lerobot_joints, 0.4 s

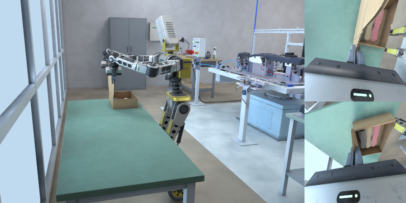R joints 82 36 -64 70 -82 95 -57, 544 -168 224, -2 42 -91, -100 -4 0, 3. L joints 83 40 -69 78 101 -90 -50, 531 166 224, 2 -42 -91, -100 -4 0, 3. Torso joints 455. Base. Camera 686 2169 580, -22 -94 -25, -98 22 2
{"right_j1.pos": 82.0, "right_j2.pos": 35.6, "right_j3.pos": -64.2, "right_j4.pos": 70.2, "right_j5.pos": -82.2, "right_j6.pos": 94.5, "right_j7.pos": -57.3, "right_grip.pos": 2, "left_j1.pos": 83.5, "left_j2.pos": 40.1, "left_j3.pos": -68.7, "left_j4.pos": 77.7, "left_j5.pos": 100.8, "left_j6.pos": -89.5, "left_j7.pos": -49.7, "left_grip.pos": 2, "t1.pos": 455.5, "forward.pos": 0.0, "left.pos": 0.0, "turn_left.pos": 0.0}

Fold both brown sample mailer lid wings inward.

{"right_j1.pos": 81.7, "right_j2.pos": 36.5, "right_j3.pos": -64.0, "right_j4.pos": 72.1, "right_j5.pos": -82.1, "right_j6.pos": 93.7, "right_j7.pos": -53.9, "right_grip.pos": 3, "left_j1.pos": 83.2, "left_j2.pos": 41.1, "left_j3.pos": -68.6, "left_j4.pos": 79.9, "left_j5.pos": 100.3, "left_j6.pos": -88.4, "left_j7.pos": -46.3, "left_grip.pos": 3, "t1.pos": 455.5, "forward.pos": 0.1, "left.pos": 0.0, "turn_left.pos": 0.0}
